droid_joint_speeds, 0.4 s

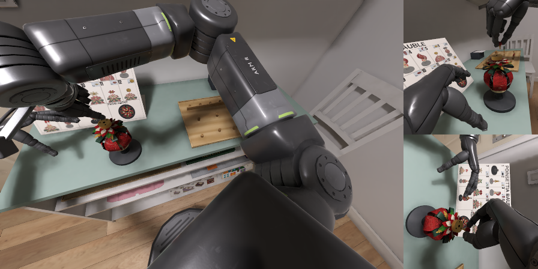R joints 115 17 -90 108 68 -95 52, 474 -29 1022, 15 -46 -88, 89 45 -8, 2, tips 15 34 125, 16 58 125, 7 44 69, -10 41 62, -21 40 56. L joints 68 22 -37 52 114 -88 -45, 562 83 930, -39 -54 -74, -32 84 -44, 96, tips 15 12 123, 21 -106 124, 4 -106 125, -13 -107 122, -28 -104 102. Torso joints 227. Base. Head -43 49. Camera 102 -52 1305, 40 -44 -80, -67 -74 7

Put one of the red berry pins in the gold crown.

[-0.05, 0.00, -0.05, 0.05, -0.07, 0.01, 0.06, 1.00, 0.000, 0.000, 0.000, 0.000, 0.000, 0.000, 0.000, 0.000, 0.000, 0.000, 0.000, 0.000, 0.000, 0.000, 0.000, 0.00, 0.00, 0.00, 0.00, 0.00, 0.00, 0.00, 0.00, 0.000, 0.000, 0.000, 0.000, 0.000, 0.000, 0.000, 0.000, 0.000, 0.000, 0.000, 0.000, 0.000, 0.000, 0.000, 0.000, 0.000, 0.000, 0.000, 0.00, 0.00]
